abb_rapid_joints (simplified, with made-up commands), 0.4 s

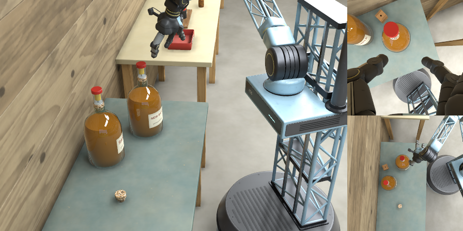R joints 96 66 115 128 103 -92 -6, 499 -274 428, 23 -27 -93, -73 -68 2, 72, tips 0 -49 176, 30 124 157, 0 46 178, -30 125 157. Torso joints 481. Camera 864 1389 1254, -20 -80 -57, -96 26 -3
MoveAbsJ [96.0,66.3,114.5,127.7,102.6,-92.3,-6.4], v10, fine, tool0;
g_MoveTo 71.8;
Set_thumb [0.0,-48.7,175.6];
Set_index [30.3,124.2,157.1];
Set_middle [0.0,46.4,178.1];
Set_ring [-30.3,124.9,156.9];
Set_torso [481.1];

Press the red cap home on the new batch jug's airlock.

MoveAbsJ [99.1,65.3,120.4,133.0,104.1,-93.3,-3.3], v150, fine, tool0;
g_MoveTo 72.1;
Set_thumb [0.0,-48.8,175.5];
Set_index [30.3,123.6,157.7];
Set_middle [0.0,46.5,177.8];
Set_ring [-30.3,124.6,157.0];
